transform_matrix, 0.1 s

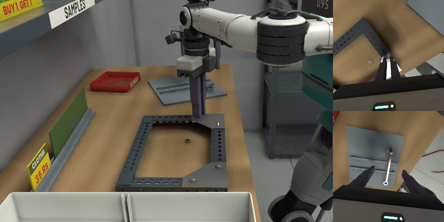R 345 -389 68, -3 0 -100, -100 -7 3, 102. L 443 -77 51, 0 0 -100, -69 -72 0, 12. Base. Camera 677 832 478, -14 -90 -41, -98 19 -7
right matrix: 0.072 -0.997 -0.032 0.345 -0.997 -0.073 0.002 -0.389 -0.004 0.032 -0.999 0.068; gripper: 0.102
left matrix: 0.722 -0.692 0.002 0.443 -0.692 -0.722 0.001 -0.077 0.001 -0.002 -1.000 0.051; gripper: 0.012
base: 0.000 0.000 0.000

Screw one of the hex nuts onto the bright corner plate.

left matrix: 0.711 -0.703 0.002 0.444 -0.703 -0.711 0.002 -0.077 0.000 -0.003 -1.000 0.051; gripper: 0.027
